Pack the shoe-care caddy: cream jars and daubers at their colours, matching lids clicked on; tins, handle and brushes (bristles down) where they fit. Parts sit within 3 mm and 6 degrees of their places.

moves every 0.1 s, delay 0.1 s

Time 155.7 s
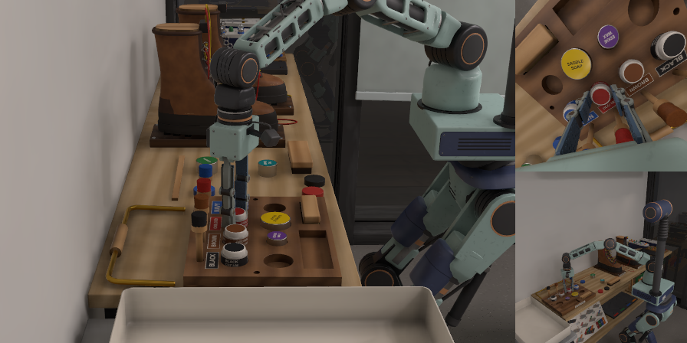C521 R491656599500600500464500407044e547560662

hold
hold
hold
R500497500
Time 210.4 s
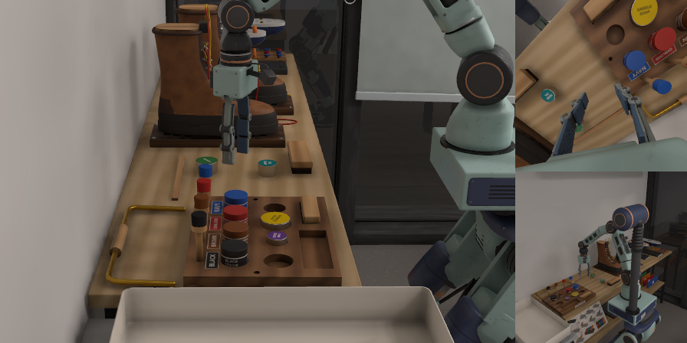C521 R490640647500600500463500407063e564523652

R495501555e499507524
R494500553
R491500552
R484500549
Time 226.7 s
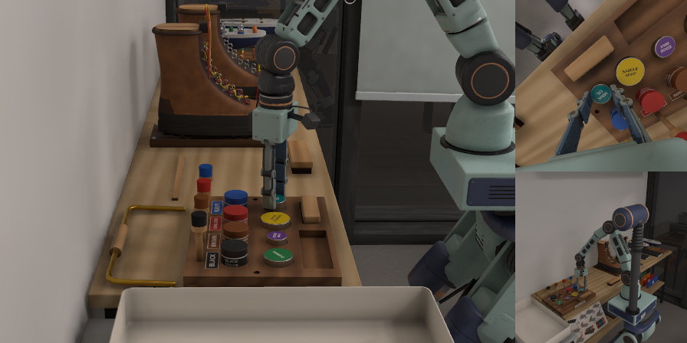C521 R510654618501600500463500407042e566521642

R500505500
R500504500
R500502500
hold
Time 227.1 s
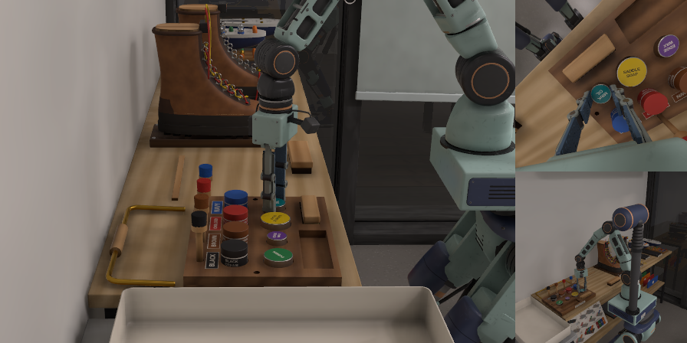C521 R510656618501600500463500407042e565521641

hold
R500501500500500500511
R500500500
R500494500
R501487501
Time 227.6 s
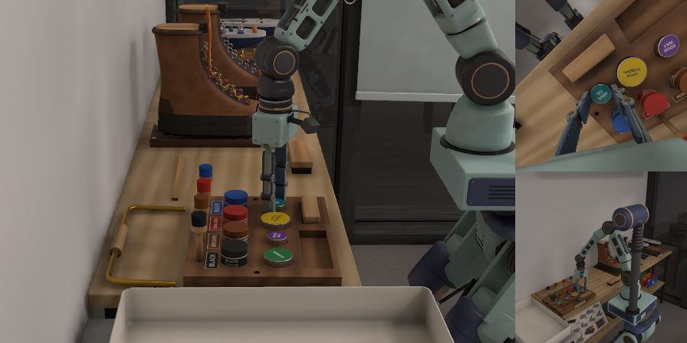C521 R510656618501600500463500407051e565521641

R502480509500504500500
R504477520500508500500
R506481532500512500500
R508490539500516500508
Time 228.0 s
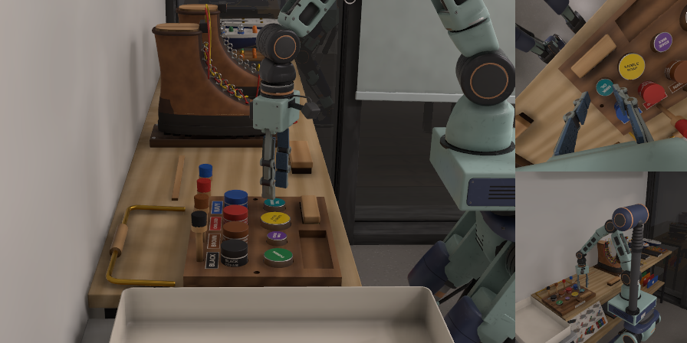C521 R511648622500600500458500409053e572518643

R508495543500518500500
R509497544500518500500
R509497544501518500500
R509498544501518499500
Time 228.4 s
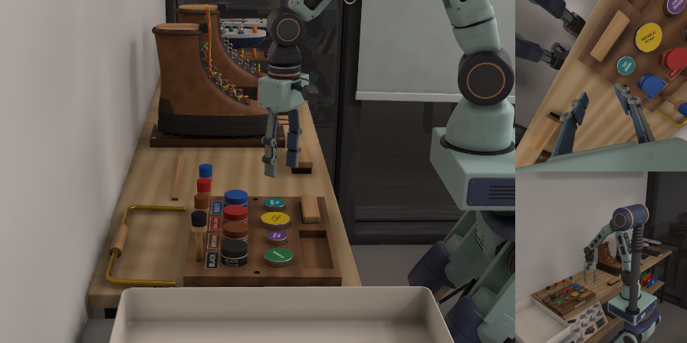C521 R515645640500600500436500423061e579514647

R508499544500517499500
R508500543500517500500
R509500544501518500500
R509501544501518500500
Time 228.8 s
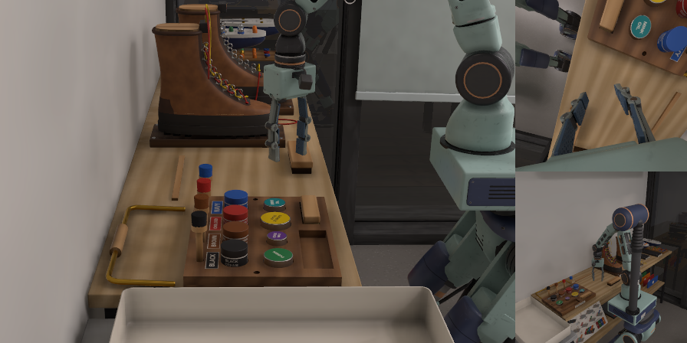C521 R519644659500600499418500443061e582514651

R508501543500517500500
R508501544500518500500e500503515
R509502543501518500500e499504515
R509503543501517500500
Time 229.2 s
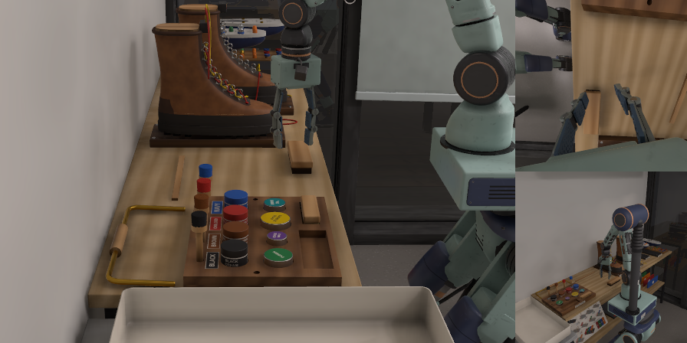C521 R522644679500600499405500468061e582514656

R507504540501516500500
R507506536500515500500
R505507526500510500500
R503508515501506500500
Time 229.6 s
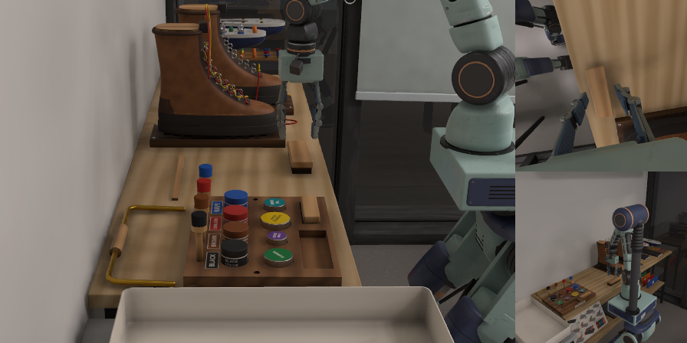C521 R526646697500600499400500493061e581517663

R501505506
hold
hold
hold
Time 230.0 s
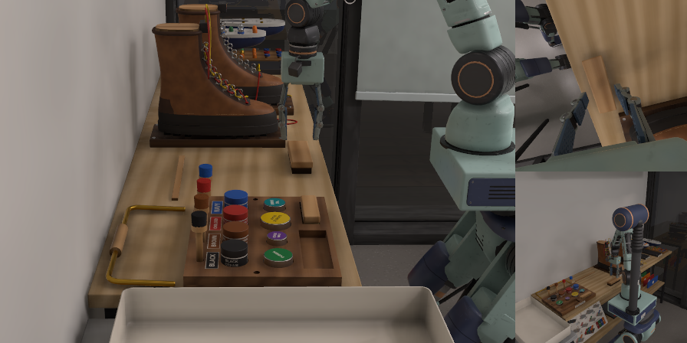C521 R527648701500600500400500498061e579518665

R500504500500499500500
R500510499500498500500
R500518499
R500522499500499500500
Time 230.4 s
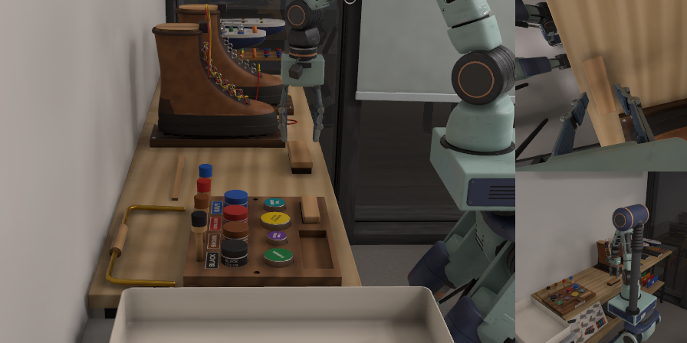C521 R527650700500600500400500496061e578518665

R501519500
R501513500
R500506500
hold
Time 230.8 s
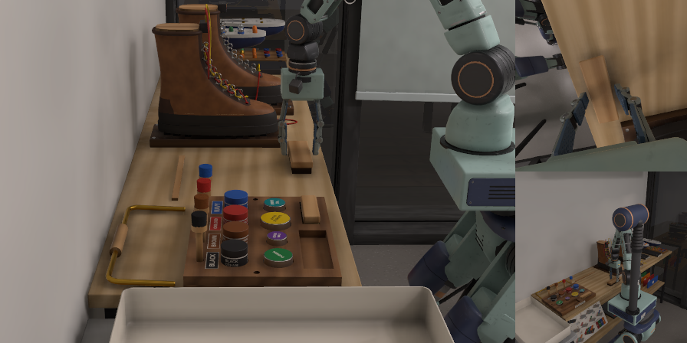C521 R527658700500600500400500496061e574521668

hold
R500500500500500500480
hold
hold
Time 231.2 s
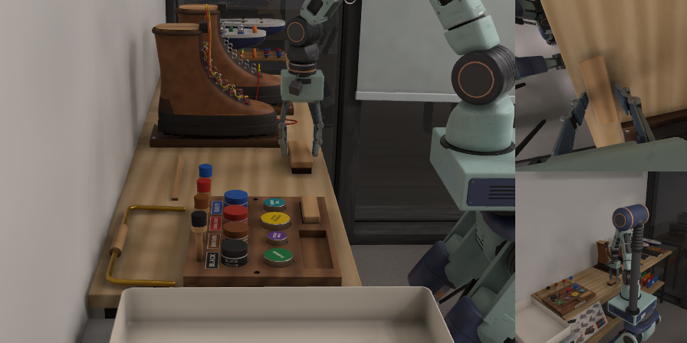C521 R527659700500600500400500496061e574522668

hold
hold
hold
hold
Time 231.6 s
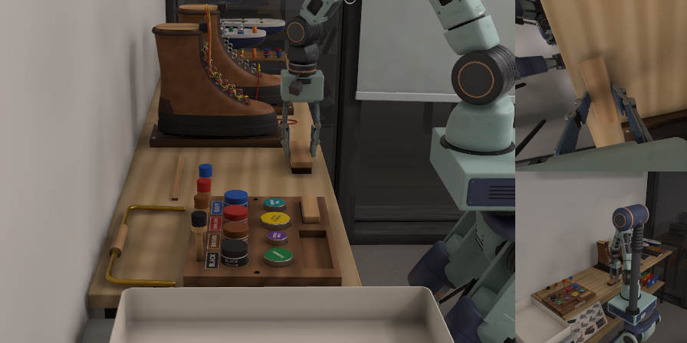C521 R527659700500600500400500496049e574522668

R500500500500500500490
hold
hold
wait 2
R500494500
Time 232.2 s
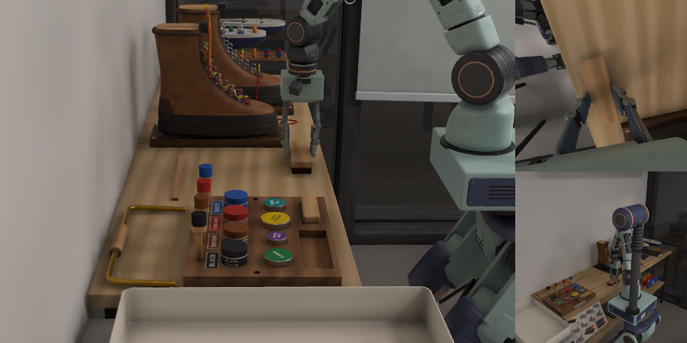C521 R527659700500600500400500496049e574522668

R500486499
R500477492
R500471484
R501473470
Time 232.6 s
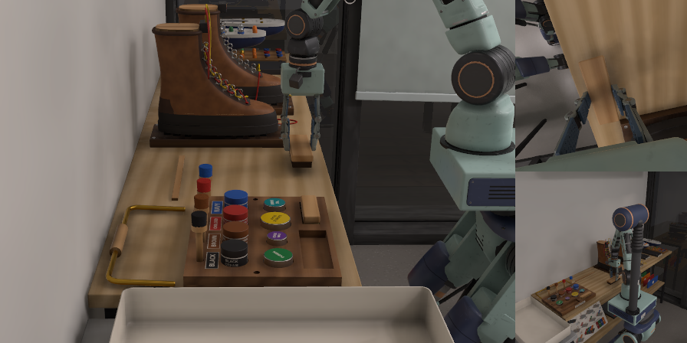C521 R527653699500600500400500496049e577519665

R501481458
R500488451
R500491449
R501494449
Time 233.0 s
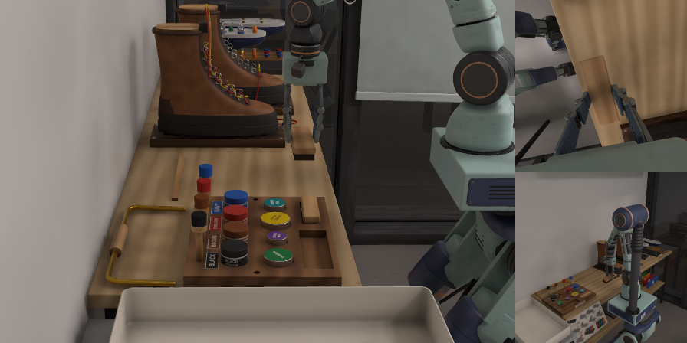C521 R527644682500600500400500496049e584513655

R501496451499501500500
R500497450
R500497449
R500498450
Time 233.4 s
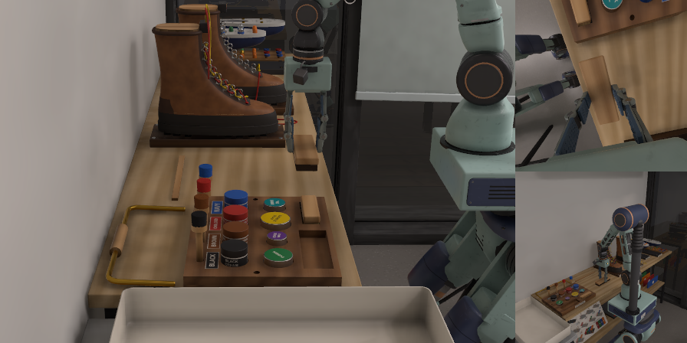C521 R527642660500600500400500497049e589511647

R500498450
R501499450
R501500450
R500501449
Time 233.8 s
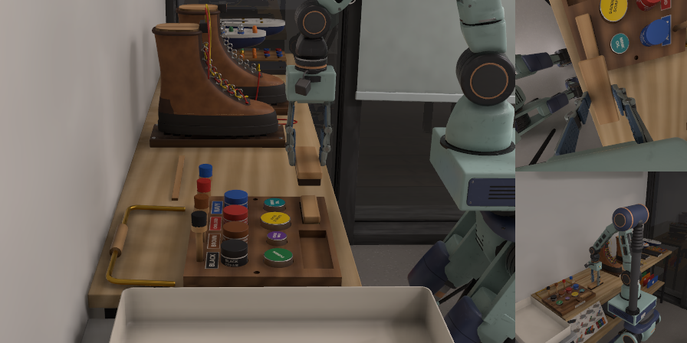C521 R528641638500600500400500497049e591510641

R500501450
R500500450499501500500
R500500449e488504491
R500502450
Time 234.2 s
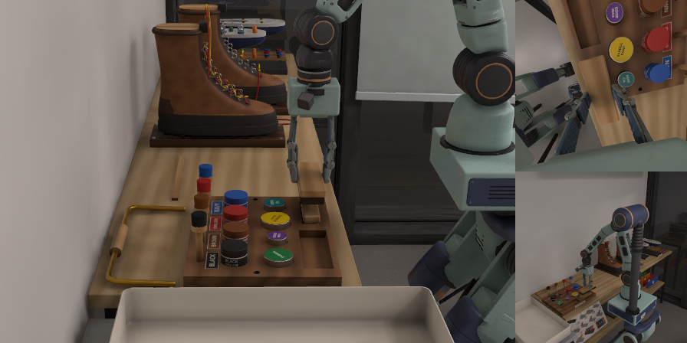C521 R528642615500600500400500497049e588511636

R500502451
R501503450
R500504450
R500506454500501500500
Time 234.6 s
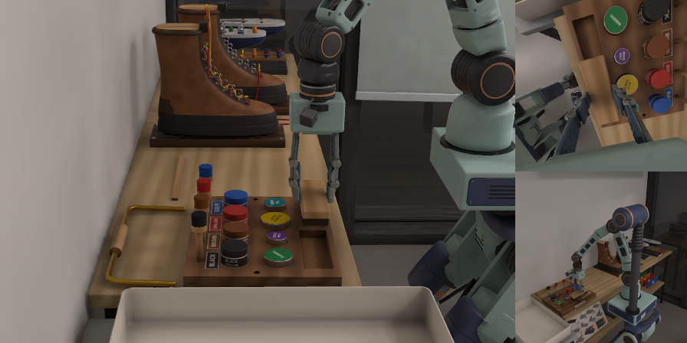C521 R528643593500600500400500498049e581514630

R500508459
R500510470
R500510484
R500508493
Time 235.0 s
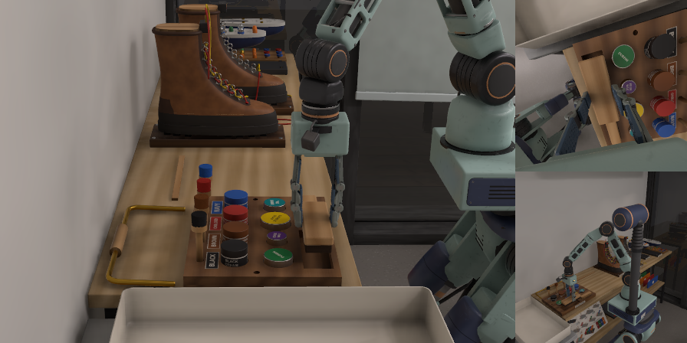C521 R528646575500600501400500498049e575518621

R500506499
R500503501
hold
hold
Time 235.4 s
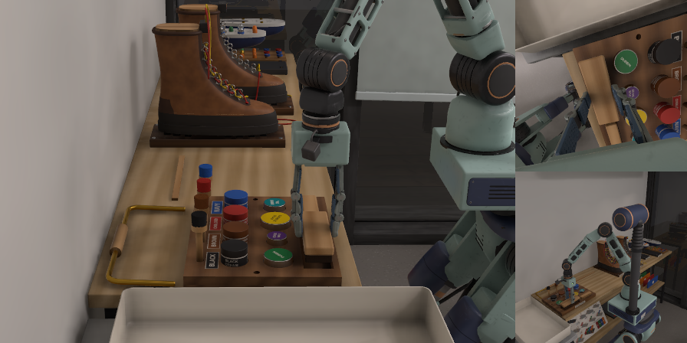C521 R528649574500600500400500498049e573520620

R500500500
R500503500
R500505500500499500500
R500505500
R500505500
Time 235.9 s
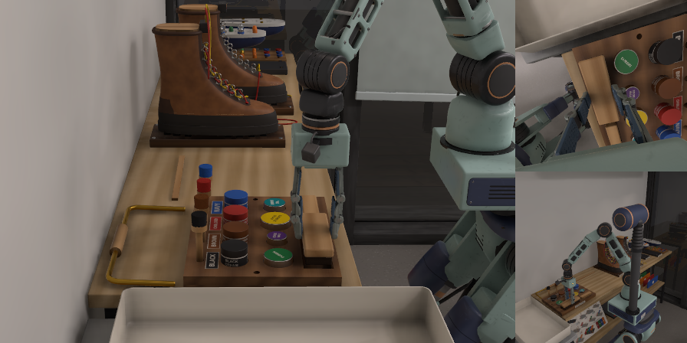C521 R528650574500600500400500498049e572520619

R500505500
R500505500
R500504500
R500504500
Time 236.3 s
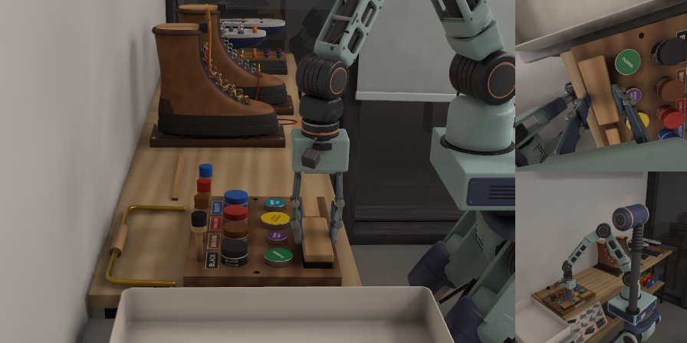C521 R528653574500600500400500498049e571521619

R500505500
R501505500
R501505500
R500504500
